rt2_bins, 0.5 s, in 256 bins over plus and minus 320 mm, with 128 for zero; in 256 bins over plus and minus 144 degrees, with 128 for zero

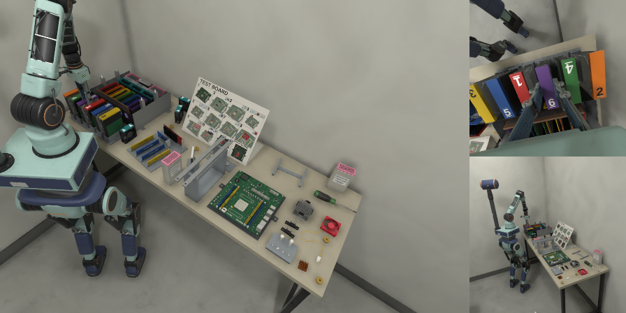R 455 79 152, 0 0 -100, 56 83 0, 26. Base. Camera -658 -559 1009, 68 -8 -73, -1 -99 11

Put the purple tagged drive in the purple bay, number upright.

0 128 128 139 128 128 128 224 128 128 128
